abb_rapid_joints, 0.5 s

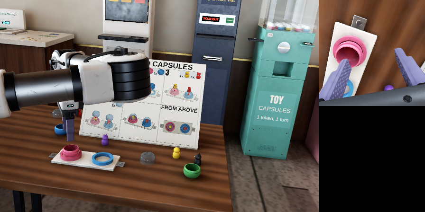R joints 52 96 -95 118 -87 82 -75, 669 49 71, 0 0 -100, 64 76 0, 68. Torso joints 623. Base. Camera -12 -558 497, 86 38 -35, 43 -90 6
MoveAbsJ [52.1,96.2,-95.2,117.7,-86.6,82.4,-74.7], vmax, fine, tool0;
g_MoveTo 68.1;
Set_torso [622.7];
Set_base [0.0,0.0,0.0];

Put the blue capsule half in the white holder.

MoveAbsJ [33.7,95.1,-96.0,99.0,-86.0,83.5,-75.1], vmax, fine, tool0;
Set_base [0.1,-0.2,0.0];
